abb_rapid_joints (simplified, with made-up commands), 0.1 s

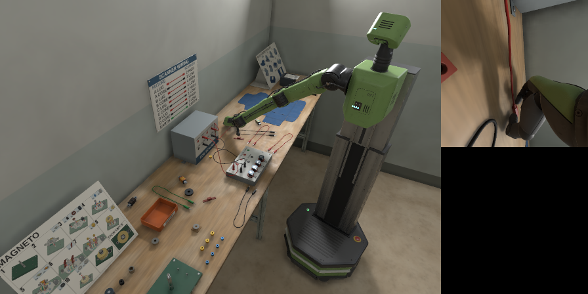R joints -10 53 43 -57 50, 114 -770 2, -71 -27 -66, 35 -94 0, 12, tips 17 27 106, 17 66 108, 6 43 74, -10 40 66. Torso joints 790. Base. Camera 1338 313 1059, -57 -56 -61, -69 72 -1
MoveAbsJ [-10.4,53.2,42.8,-57.4,49.6], v10, fine, tool0;
g_MoveTo 12.3;
Set_thumb [16.8,27.4,106.4];
Set_index [17.5,66.2,107.6];
Set_middle [5.8,43.3,73.8];
Set_ring [-9.9,39.8,66.0];
Set_torso [789.5];
Set_base [0.0,0.0,0.0];

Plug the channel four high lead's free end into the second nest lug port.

MoveAbsJ [-10.2,53.1,42.5,-57.2,49.5], v20, fine, tool0;
g_MoveTo 10.7;
Set_thumb [17.8,30.1,106.4];
Set_index [18.0,63.3,107.7];
Set_middle [5.7,43.6,73.3];
Set_ring [-9.9,39.6,65.8];
